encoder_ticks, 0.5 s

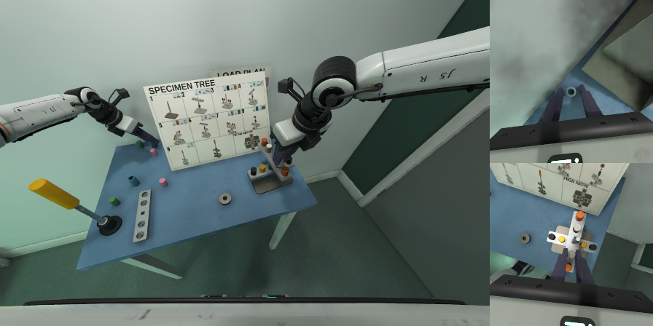R joints 120 33 -122 111 -83 57 46, 474 -108 941, 24 13 -96, 46 -89 0, 19. L joints 87 45 -106 50 -68 52 -28, 672 399 840, 38 -18 -91, -44 -90 0, 41. Torso joints 343. Base. Head 0 50. Camera 147 0 1308, 64 0 -76, 0 -100 0
3414,2422,661,3316,1109,2696,2571,19,3039,2558,837,2613,1277,2637,1734,41,343,0,0,2048,2047,2615

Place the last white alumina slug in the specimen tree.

3418,2441,640,3369,1019,2652,2640,13,3025,2552,840,2605,1279,2627,1729,41,343,0,0,2048,2047,2615
